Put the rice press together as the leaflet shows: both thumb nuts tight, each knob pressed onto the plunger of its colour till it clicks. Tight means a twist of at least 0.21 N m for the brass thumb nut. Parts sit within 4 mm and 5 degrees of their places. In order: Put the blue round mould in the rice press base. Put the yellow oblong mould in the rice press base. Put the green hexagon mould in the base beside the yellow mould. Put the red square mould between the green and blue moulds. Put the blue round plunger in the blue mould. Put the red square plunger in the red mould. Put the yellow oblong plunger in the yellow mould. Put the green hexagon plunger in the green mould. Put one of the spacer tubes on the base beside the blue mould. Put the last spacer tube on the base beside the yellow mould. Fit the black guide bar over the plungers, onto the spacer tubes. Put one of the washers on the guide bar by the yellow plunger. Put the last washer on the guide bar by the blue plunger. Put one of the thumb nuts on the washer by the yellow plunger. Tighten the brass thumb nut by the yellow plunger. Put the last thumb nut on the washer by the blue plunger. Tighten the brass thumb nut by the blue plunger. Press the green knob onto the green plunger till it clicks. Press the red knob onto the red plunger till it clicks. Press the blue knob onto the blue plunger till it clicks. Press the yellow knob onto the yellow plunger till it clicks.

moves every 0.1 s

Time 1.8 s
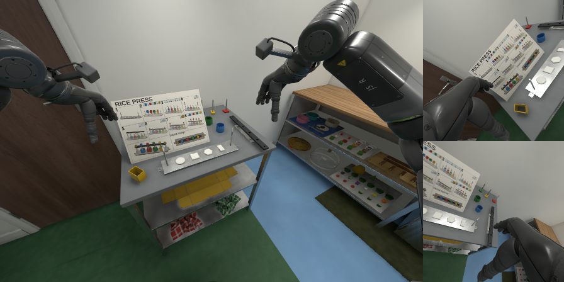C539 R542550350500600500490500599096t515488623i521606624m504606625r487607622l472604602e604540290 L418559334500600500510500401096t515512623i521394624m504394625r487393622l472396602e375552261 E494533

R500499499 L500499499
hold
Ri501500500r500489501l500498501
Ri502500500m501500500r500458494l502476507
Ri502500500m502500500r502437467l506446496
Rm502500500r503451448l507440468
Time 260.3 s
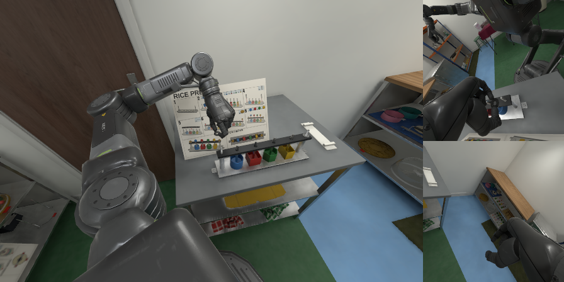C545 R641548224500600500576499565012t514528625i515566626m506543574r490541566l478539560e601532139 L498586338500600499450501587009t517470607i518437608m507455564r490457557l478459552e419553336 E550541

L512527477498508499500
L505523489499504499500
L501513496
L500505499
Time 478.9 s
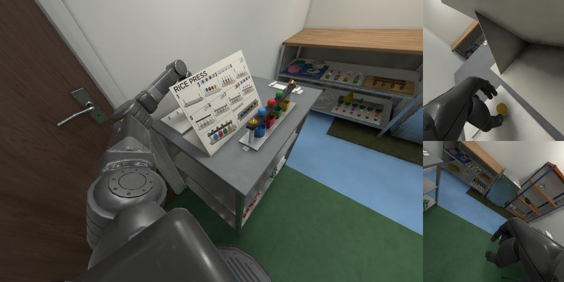C546 R635536219501600500576500565012t514528625i515566626m506543574r490541566l478539560e608544149 L476602419500600500416500446043t515482624i524424625m506424625r490460566l479460559e425562338 E550541

L498508498
L496517498
L497518498
L499513499
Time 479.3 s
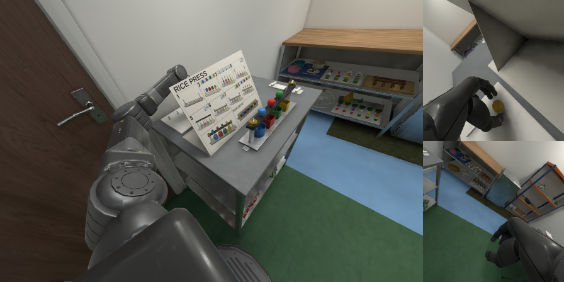C546 R635536219501600500576500565012t514528625i515566626m506543574r490541566l478539560e608544149 L475608419500600500416500445043t515482624i524424625m506424625r490460566l479460559e424563337 E550541

L500507498
hold
hold
Lt500497500i500502500m500503500
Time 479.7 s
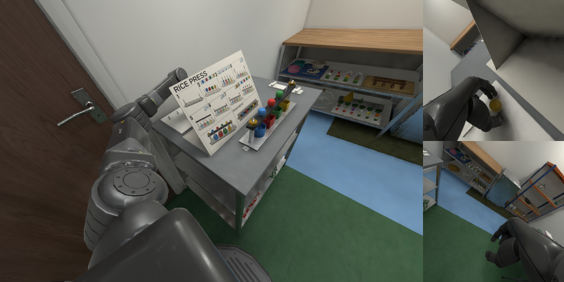C546 R635536219501600500576500565012t514528625i515566626m506543574r490541566l478539560e608544149 L475610419500600500416500446043t515482624i524424625m506424625r490460566l479460559e424564337 E550541

Lt500492500i500508500m500509500
Lt500488500i500511500m500512500
Lt500497500i500501500m500502499
Lt501485496i499506498m500507497r500500498l500500499
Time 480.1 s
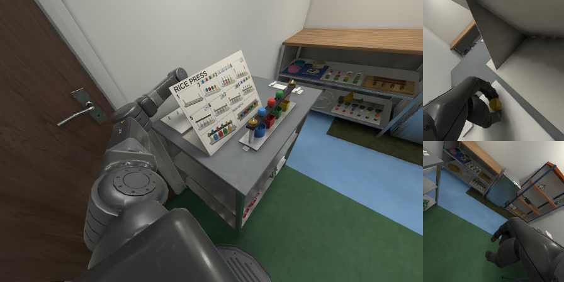C546 R635536219501600500576500565012t514528625i515566626m506543574r490541566l478539560e608544149 L475610419500600500416500446026t515474624i524433625m506434625r490460566l479460559e424564337 E550541

Lt500502500i500504500m500501500r500500501l500501500
Lt501490498i499506499m500506499r500500499l500500499
Lt502476492i498512497m499513495r500500498l500500498
L500497499t505463484i498516494m499517492r500500497
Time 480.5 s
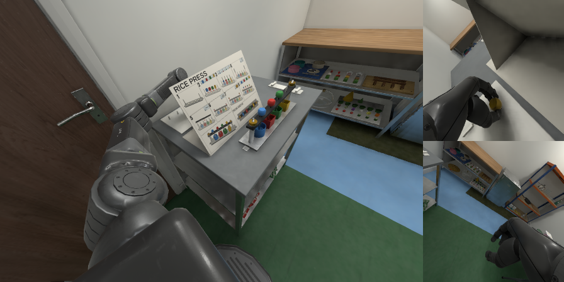C546 R635536219501600500576500565012t514528625i515566626m506543574r490541566l478539560e608544149 L475610419500600500416500446021t515471624i523435625m506436625r490460564l479461558e424564337 E550541

L500492499t504466484i498516494r500500497l501500497
L500485499t504465484i497519493m499518492r500500497
L500481499t504467485r500500497l501499498
L500480499t503469487i498518494m500517493r500500497l500500498
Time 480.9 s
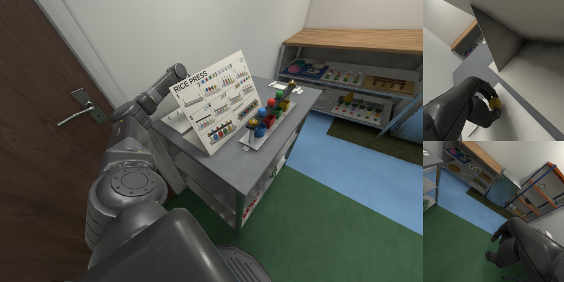C546 R635536219501600500576500565012t514528625i515566626m506543574r490541566l478539560e608544149 L475605419500600500416500446019t515469623i523434625m504436624r491460561l479460555e424563337 E550541

L499487499t503471488i499517495m501515494l500500498
Lt502473489i498515495m501514494r500499497l500500498
L500499499500500501500t502476491i498513496m500513495l500499498
Lt501479492i498512496m500512495r499499498
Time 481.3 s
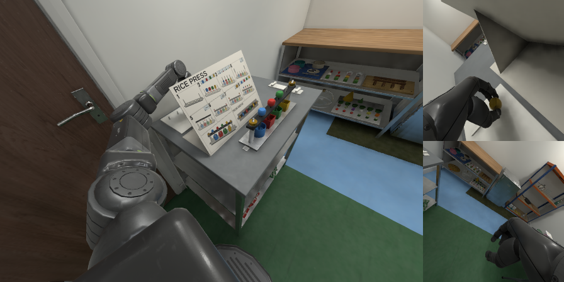C546 R635536219501600500576500565012t514528625i515566626m506543574r490541566l478539560e608544149 L475602419500600500416500446019t515470624i524435625m506436625r491459557l479460552e425562337 E550541

Lt501481494i499511497m500511496r499499499l500499499
Lt501482494m500510496l500499499
L497491499i498510497r500498499
L492480500
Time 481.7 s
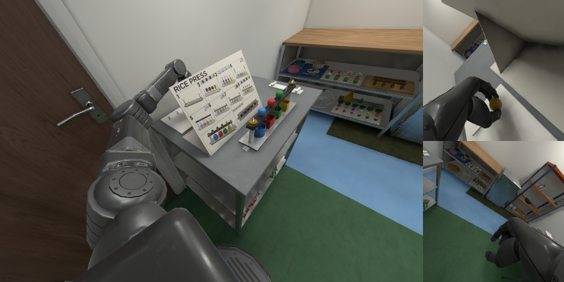C546 R635536219501600500576500565012t514528625i515566626m506543574r490541566l478539560e608544149 L475602419500600500416499446020t515470624i524435625m507436625r490458556l478458551e425562337 E550541

L486466502
L482455502t502479493i498511497m499511495
L484447501500499500500t502478492m499512495
L490443500500498500500t502477492
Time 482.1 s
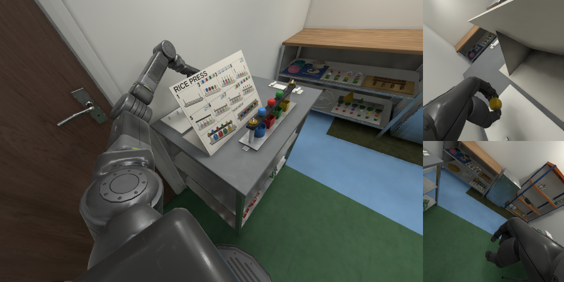C546 R635536219501600500576500565012t514528625i515566626m506543574r490541566l478539560e608544149 L468582420500600500417500445020t515470624i523435625m506436625r490457556l478458551e426558338 E550541

L502445497500495500500i499512496
L514445494500492500500
L522447491500491500500
L526448490500490500500e519481506
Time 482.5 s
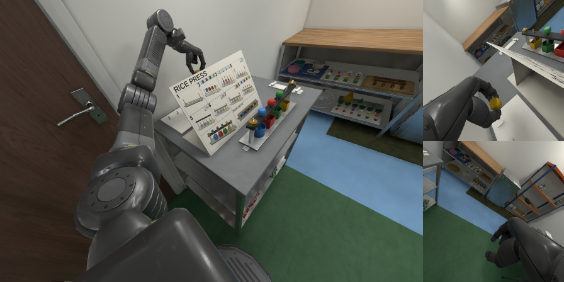C546 R635536219501600499576500565012t514528625i515566626m506543574r490541566l478539560e608544149 L473562419501600500422500437020t515470624i524435625m506436625r490457556l478458551e433551341 E550541

L526450490500490501500
L527449490500490501500
L527450489500490500500
L529451489501490500500t502478493
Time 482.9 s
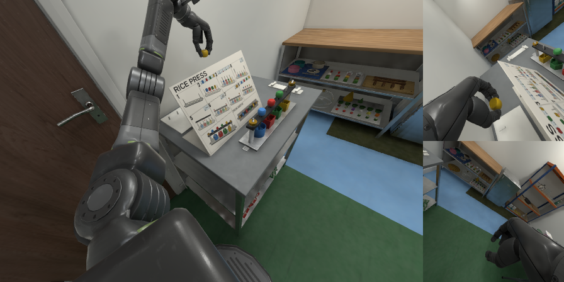C546 R635536219501600499576500565012t514528625i515566626m506543574r490541566l478539560e608544149 L485539414500600500434500425020t515470624i524435625m506436625r490457556l478458551e444542344 E550541

L534463490501491500500
L544481490500494500500
L550500491500497500500
L551515492t502479493i498510497m500510496
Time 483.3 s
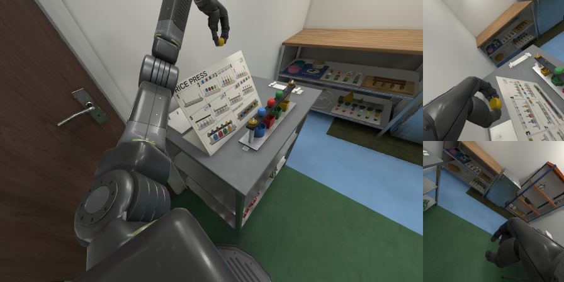C546 R635536219501600500576500565012t514528625i515566626m506543574r490541566l478539560e608544149 L504534411500600500440500420020t515471624i524436625m506436625r490457556l478458551e456536344 E550541

L549523493
L549526493e519513502
L549525493e521510501
L549524493
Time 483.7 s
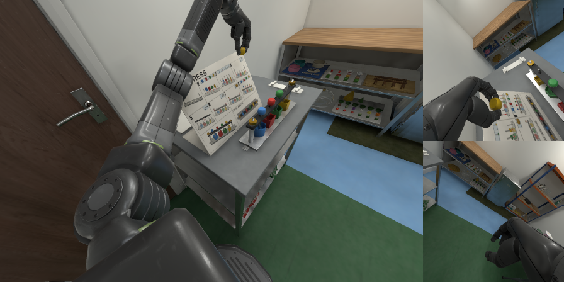C546 R635536218501600500576500565012t514528625i515566626m506543574r490541566l478539560e608544149 L525544409500600500440500420020t515471624i524435625m506436625r490457556l478458551e464541345 E550541

R499498499 L550525493t502480494
L549525493
R499499499 L548525493
L549525493
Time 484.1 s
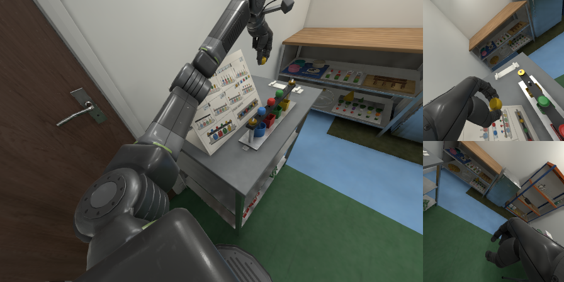C546 R635535218501600500576500565012t514528625i515566626m506543574r490541566l478539560e608543149 L546555406500600500440500420020t515471624i524435625m506436625r490457556l478458551e476544344 E550541

L549526493
L548526492
L545527491501503498500
L540528490501506496500
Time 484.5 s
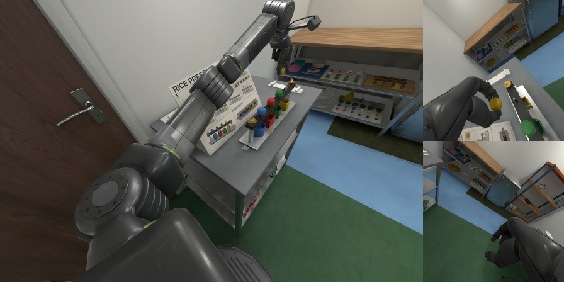C546 R635536218501600500576500565012t514528625i515566626m506543574r490541566l478539560e607543149 L565567403501600500438501422020t515471624i524435625m506436625r490457556l478458551e491546339 E550541

L530528491501507496500
L517526493501505497500
L506519497
hold
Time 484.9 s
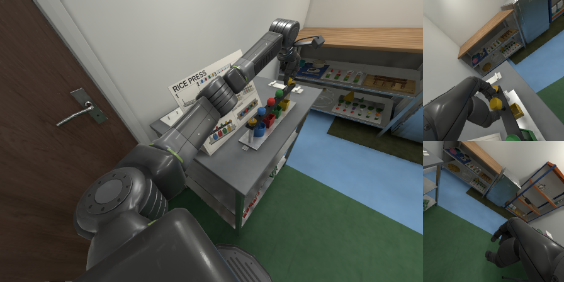C546 R635535218501600500576500565012t514528625i515566626m506543574r490541566l478539560e607543149 L573577401504600501433503426020t515471624i524435625m506436625r490457556l478458551e494553338 E550541

L499500500500500499500
hold
hold
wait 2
L497499499
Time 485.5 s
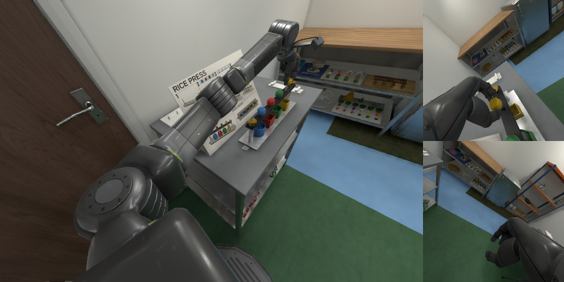C546 R635535218501600500576500565012t514528625i515566626m506543574r490541566l478539560e607543149 L573577401505600501433504426020t515471624i524435625m506436625r490457556l478458551e494553338 E550541

L497499500
hold
hold
L499499499
hold
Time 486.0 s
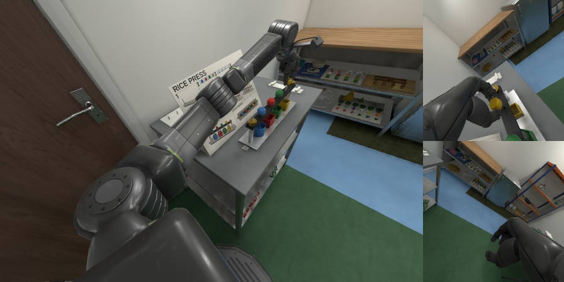C546 R635535218501600500576500565012t514528625i515566626m506543574r490541566l478539560e607543149 L572577401505600501433504426020t515471624i524435625m506436625r490457556l478458551e494553338 E550541

hold
L499502500499500501500
L499506500498500502500
L500507499
L499507499
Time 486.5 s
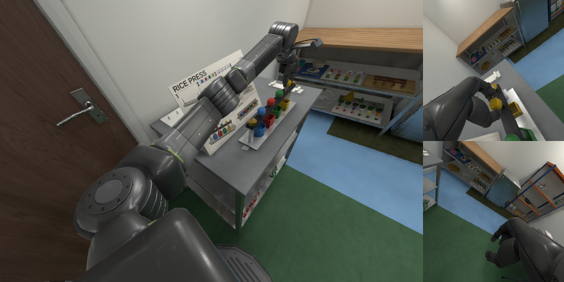C546 R635536218501600500576500565012t514528625i515566626m506543574r490541566l478539560e607543149 L573579401503600499433501426020t515471624i524435625m506436625r490457556l478458551e495553337 E550541

L499507499
L498507500
hold
hold
